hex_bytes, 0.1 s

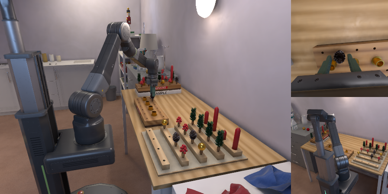R 48 442 1274, 0 100 0, 23 0 -97, 46. Base. Camera 550, 0 35 94, 100 1 0

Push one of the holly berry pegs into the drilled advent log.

80C856731800800800960800800800
